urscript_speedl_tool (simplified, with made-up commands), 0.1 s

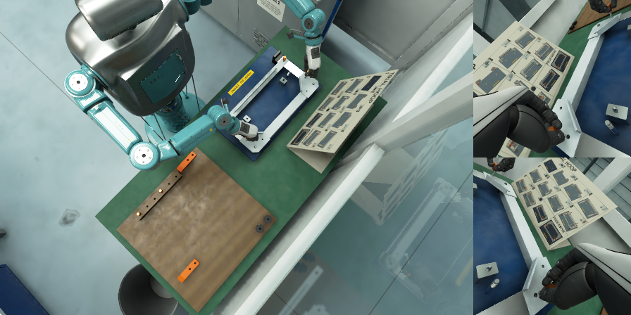R 48 1104 351, 0 100 0, 98 0 -21, 4, tips 15 36 124, 21 54 125, 4 56 126. L 313 1105 645, 0 100 0, -31 0 95, 4, tips 15 -36 124, 21 -53 125, 4 -57 125. Base. Camera 1201, 0 97 23, 100 0 0

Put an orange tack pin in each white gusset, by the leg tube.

right: speedl(in_tool([-0.013, -0.008, 0.040, 0.00, 0.00, 0.00]), a=5)
right: rq_move(255)
right: set_thumb([0.000, 0.000, 0.000])
right: set_index([0.000, 0.000, 0.000])
right: set_middle([0.000, 0.000, 0.000])
left: speedl(in_tool([0.000, 0.000, 0.030, 0.00, 0.00, 0.00]), a=5)
left: rq_move(255)
left: set_thumb([0.000, 0.000, 0.000])
left: set_index([0.000, 0.000, 0.000])
left: set_middle([0.000, 0.000, 0.000])
set_base([0.000, 0.000, 0.00])
